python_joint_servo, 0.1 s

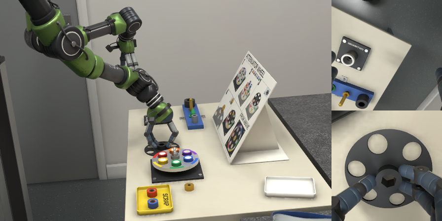R joints -49 21 40 -47 -51 -91, 448 109 21, 0 0 -100, -98 21 0, 27, tips 0 -22 145, 12 24 146, -12 22 147. L joints 34 -11 109 -39 -91 -101, 309 458 186, 0 0 -100, -43 90 0, 126, tips 0 75 145, 12 -74 147, -12 -74 147. Torso joints 835. Base. Camera 569 -1539 743, -6 94 -34, 100 4 -7
right.servo_j([-0.858, 0.374, 0.697, -0.822, -0.882, -1.587])
right.gripper.move(0.027)
right.move_thumb(0.000, -0.022, 0.145)
right.move_index(0.012, 0.024, 0.146)
right.move_middle(-0.012, 0.022, 0.147)
left.servo_j([0.590, -0.193, 1.899, -0.688, -1.584, -1.763])
left.gripper.move(0.126)
left.move_thumb(0.000, 0.075, 0.145)
left.move_index(0.012, -0.074, 0.147)
left.move_middle(-0.012, -0.074, 0.147)
torso.move(0.835)
base.move(0.000, 0.000, 0.000)

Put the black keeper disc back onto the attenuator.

right.servo_j([-0.860, 0.362, 0.729, -0.811, -0.896, -1.603])
right.gripper.move(0.009)
right.move_thumb(0.000, -0.007, 0.139)
right.move_index(0.012, 0.011, 0.142)
right.move_middle(-0.012, 0.010, 0.143)
